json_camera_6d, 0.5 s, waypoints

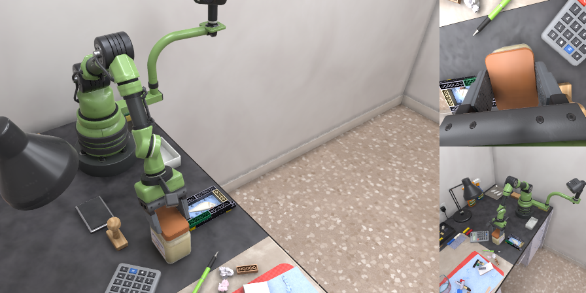R -112 161 909, 20 91 37, -81 37 -45, 60. Camera 807, 2 -77 -63
{"arm": {"position": [-0.112, 0.161, 0.909], "rotation": [0.543, 0.213, -0.812, -0.815, 0.366, -0.449], "gripper": 0.060}}

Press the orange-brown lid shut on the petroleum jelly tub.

{"arm": {"position": [-0.112, 0.172, 0.918], "rotation": [0.547, 0.201, -0.812, -0.813, 0.360, -0.458], "gripper": 0.050}}
